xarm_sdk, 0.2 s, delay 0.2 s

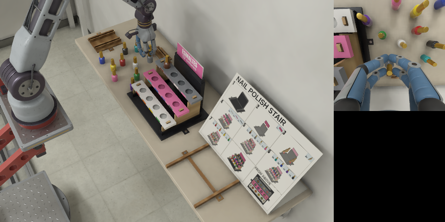R 796 44 118, 0 0 -100, 2 100 0, 0, tips 18 -7 147, 18 5 147, -18 13 147, -18 -14 147. Base. Camera 186 -1072 1215, 35 54 -77, 84 -54 1
arm.set_servo_cartesian([795.5, 44.3, 117.6, 179.8, -0.1, 179.1])
arm.set_gripper_position(0)
arm.move_thumb(18.5, -7.5, 146.7)
arm.move_index(18.4, 5.0, 146.7)
arm.move_middle(-18.4, 13.2, 146.9)
arm.move_ring(-18.4, -13.7, 146.8)
base.move(0.0, 0.0, 0.0)

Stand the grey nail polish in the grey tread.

arm.set_servo_cartesian([733.5, -12.4, 172.2, 179.8, -0.2, 179.1])
arm.move_thumb(18.5, -3.7, 144.9)
arm.move_index(18.4, 0.1, 144.7)
arm.move_middle(-18.4, 6.9, 144.8)
arm.move_ring(-18.4, -7.3, 144.8)
